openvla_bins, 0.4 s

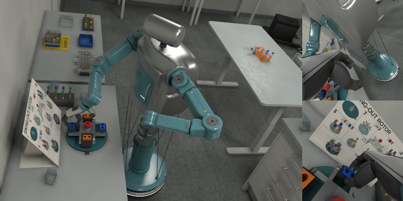R -445 135 1637, -19 75 64, -97 -6 -22, 33, tips 15 24 124, 21 71 125, 4 73 125. L -38 163 1552, -18 74 64, 13 67 -73, 53, tips 15 -13 124, 21 -81 125, 4 -81 125. Base. Camera 1329, 18 -75 -64

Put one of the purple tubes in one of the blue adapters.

121 81 142 134 99 101 71 128 130 128 128 126 128 128 125 128 128 128 128 128 128 128 141 128 128 128 128 128 128 128 128 128 128 128 128
